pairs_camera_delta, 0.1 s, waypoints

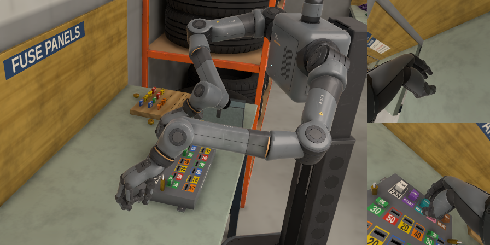R -50 67 1458, -9 88 46, -97 -18 15, 24, tips 17 26 124, 25 67 124, 6 66 124, -13 40 66. L -124 207 1113, -4 89 45, 94 -12 32, 30, tips 17 -24 124, 26 -70 125, 6 -70 124, -13 -40 67. Base. Camera 872, 5 -88 -46

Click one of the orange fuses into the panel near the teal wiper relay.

R: position x=-5 y=-34 z=+72 rotation rx=+0.5 ry=-0.4 rz=-0.3 grip=+1 thumb thumb_x=+0 thumb_y=-1 thumb_z=+0 index index_x=+0 index_y=+0 index_z=+0 middle middle_x=+0 middle_y=-1 middle_z=+0 ring ring_x=+0 ring_y=+0 ring_z=+0 | L: position x=+0 y=+0 z=+0 rotation rx=-0.2 ry=+0.3 rz=+0.4 grip=+1 thumb thumb_x=+0 thumb_y=+0 thumb_z=+0 index index_x=+0 index_y=+0 index_z=+0 middle middle_x=+0 middle_y=+0 middle_z=+0 ring ring_x=+0 ring_y=+0 ring_z=+0 | base forward=+0 left=+0 turn_left=+0.0
